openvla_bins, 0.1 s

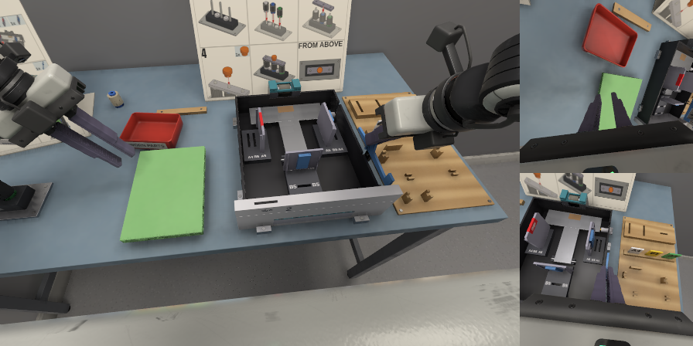R 232 -70 466, -6 7 100, 99 -9 6, 4. L -277 -36 461, 42 47 78, 81 -59 -9, 24. Base. Head -6 56. Camera 446, 0 -56 -83

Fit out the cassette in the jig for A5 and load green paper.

128 129 130 128 128 128 0 128 128 128 128 128 128 48 128 128 128 128 128
